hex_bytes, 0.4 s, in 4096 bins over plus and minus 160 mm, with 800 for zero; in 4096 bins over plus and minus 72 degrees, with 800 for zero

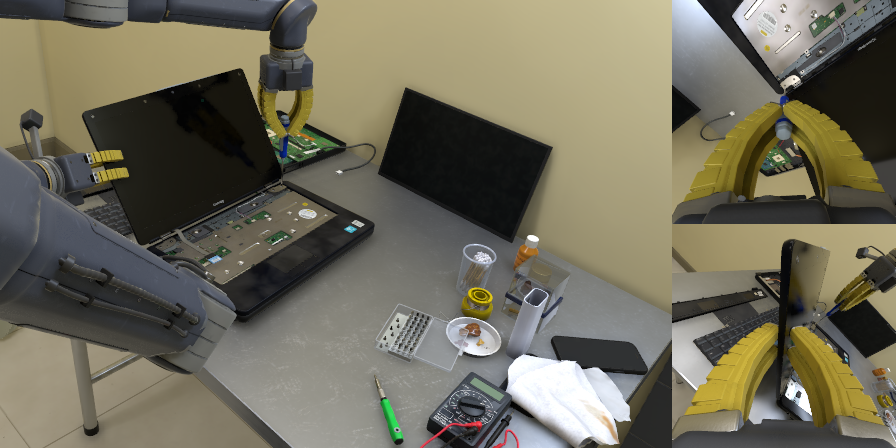R -321 529 944, 35 28 89, 86 -47 -19, 10. L -45 525 1145, 3 100 3, -93 4 -36, 0. Camera 1428, 6 54 84, 99 -11 0

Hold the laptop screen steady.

800800800800800800EED7FB7FB8007FD803294FEE
